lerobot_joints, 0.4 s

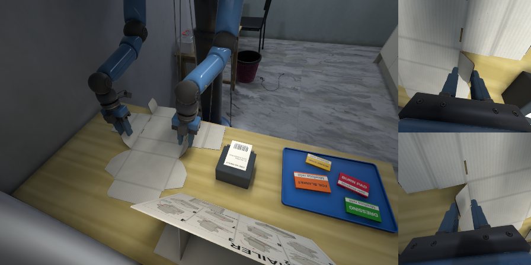R joints -14 25 63 6 -80 2, 587 -68 69, 10 14 -99, -20 97 11, 31. L joints 0 10 83 5 -85 11, 532 199 69, 15 -8 -99, -19 98 -11, 30. Torso joints 830. Base. Camera 897 492 635, -57 -35 -75, -45 89 -7
{"right_j1.pos": -13.6, "right_j2.pos": 24.7, "right_j3.pos": 62.6, "right_j4.pos": 6.3, "right_j5.pos": -79.9, "right_j6.pos": 1.8, "right_grip.pos": 33, "left_j1.pos": 0.3, "left_j2.pos": 10.4, "left_j3.pos": 83.4, "left_j4.pos": 4.8, "left_j5.pos": -85.5, "left_j6.pos": 11.2, "left_grip.pos": 32, "t1.pos": 830.4, "forward.pos": 0.0, "left.pos": 0.0, "turn_left.pos": 0.0}

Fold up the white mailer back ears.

{"right_j1.pos": -16.2, "right_j2.pos": 24.3, "right_j3.pos": 63.4, "right_j4.pos": 13.8, "right_j5.pos": -78.8, "right_j6.pos": 4.1, "right_grip.pos": 32, "left_j1.pos": -2.6, "left_j2.pos": 10.7, "left_j3.pos": 83.2, "left_j4.pos": 12.0, "left_j5.pos": -82.7, "left_j6.pos": 14.4, "left_grip.pos": 31, "t1.pos": 830.4, "forward.pos": 0.4, "left.pos": 0.0, "turn_left.pos": 0.0}
